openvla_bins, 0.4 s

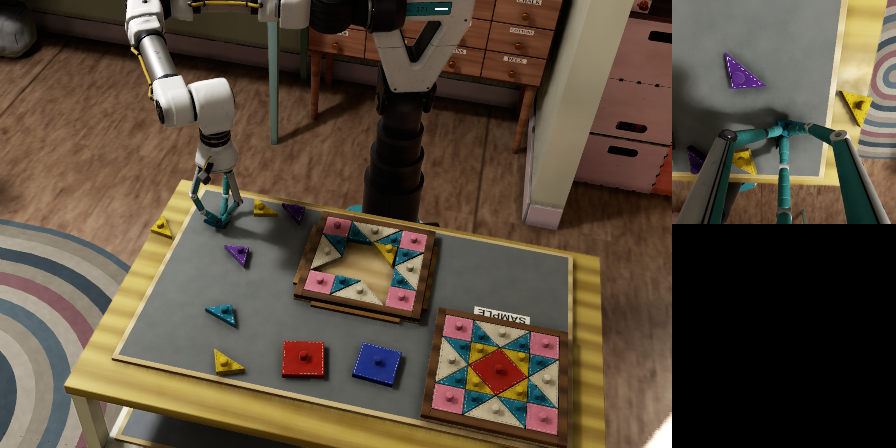R -243 -18 1653, -4 72 69, -76 -47 45, 10, tips 0 -9 200, 11 7 201, -10 6 201. Base. Camera 1992, 5 -72 -69

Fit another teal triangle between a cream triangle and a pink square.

128 127 126 128 128 128 14 128 138 124 116 121 123 140 121 123 128 128 128
